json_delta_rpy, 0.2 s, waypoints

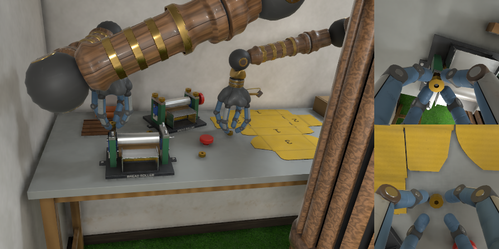R 572 7 38, -1 1 -100, -61 79 1, 45, tips 0 -32 179, 32 0 179, 0 32 179, -32 0 178. L 503 502 142, 0 0 -100, 78 -62 0, 26, tips 0 23 178, 23 0 179, 0 -23 179, -23 0 179. Base. Camera -489 649 594, 84 -35 -41, -36 -93 6

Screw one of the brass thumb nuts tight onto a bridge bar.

{"right": {"position": {"x": -0.1, "y": -0.2, "z": 0.2}, "thumb": {"thumb_x": 0.0, "thumb_y": 0.5, "thumb_z": 0.0}, "index": {"index_x": 0.8, "index_y": -0.2, "index_z": 0.3}, "middle": {"middle_x": 0.0, "middle_y": -0.1, "middle_z": 0.1}, "ring": {"ring_x": -0.5, "ring_y": 0.3, "ring_z": 0.1}}, "left": {"position": {"x": 0.3, "y": -0.3, "z": -0.1}, "rotation": {"roll": -0.1, "pitch": 0.0, "yaw": -12.0}, "grip": 0.10, "thumb": {"thumb_x": 0.0, "thumb_y": -4.0, "thumb_z": 0.0}, "index": {"index_x": -4.0, "index_y": 0.0, "index_z": 0.0}, "middle": {"middle_x": 0.0, "middle_y": 1.0, "middle_z": -1.0}, "ring": {"ring_x": 5.0, "ring_y": 0.0, "ring_z": 0.0}}, "base": {"forward": 0.1, "left": 0.0, "turn_left": 0.0}}
